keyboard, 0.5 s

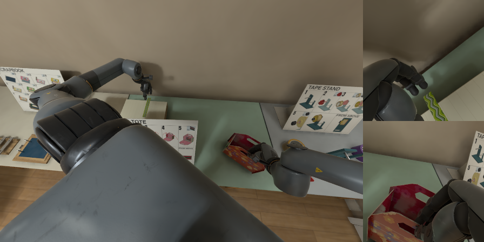R 322 565 149, -21 97 14, 61 1 79, 0, tips 16 41 123, 24 54 125, 6 54 124, -13 40 60. L -230 619 560, -4 92 -38, -7 -38 -92, 66, tips 16 -5 123, 27 -88 125, 6 -88 124, -13 -40 66. Base. Head 40 60. Camera 741, 0 87 50, 100 0 0

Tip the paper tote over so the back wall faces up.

R> a12 r16 w33 e17 ring 0 1 -2
